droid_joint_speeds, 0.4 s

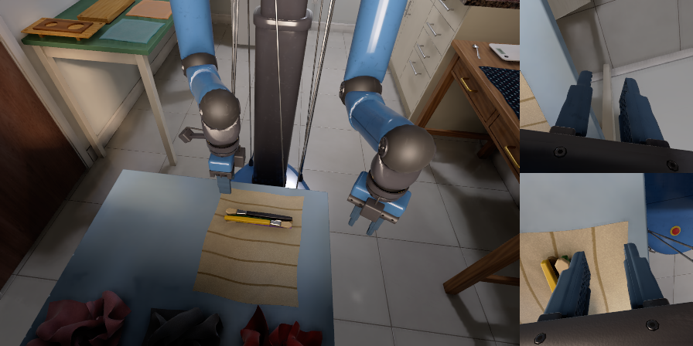R joints -24 -5 115 0 -111 -66, 369 -89 177, 0 0 -100, -100 0 0, 36. L joints 2 6 108 0 -114 -28, 461 227 205, 0 1 -100, 45 89 1, 30. Torso joints 705. Base. Camera 794 29 727, -65 -6 -76, -12 99 3

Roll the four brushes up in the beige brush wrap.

[-0.02, -0.01, -0.02, 0.00, 0.04, 0.03, 0.71, -0.26, -0.19, 0.15, 0.01, 0.04, -0.43, 0.70, 0.000, 0.000, 0.000, 0.000]
